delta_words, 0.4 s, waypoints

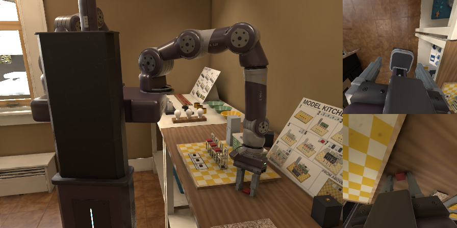R 243 478 720, -11 99 -11, 73 0 -68, 40. L -311 329 1329, 0 100 0, 100 0 -8, 94. Base. Camera 493, -1 28 96, 100 2 0

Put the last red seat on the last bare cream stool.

R down 1 close 29 L right 0 B500500500
